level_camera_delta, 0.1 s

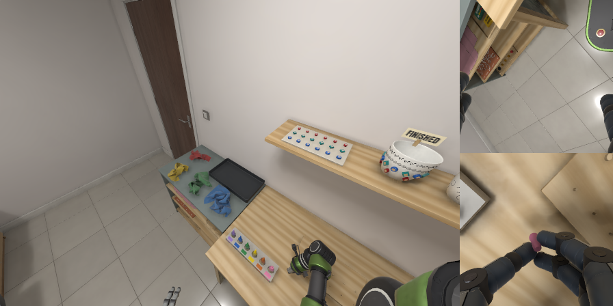R 338 963 207, 10 99 1, 98 -10 18, 0, tips 0 -8 144, 12 9 147, -12 4 145. L -217 833 43, 3 88 48, -4 48 -88, 126, tips 0 75 145, 12 -74 147, -12 -74 147. Base. Camera 1845, 0 65 76, 100 0 0

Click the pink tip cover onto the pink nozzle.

R420477507500501501500t500504498i500492497m500500500 L500500500500500500500 B500500500
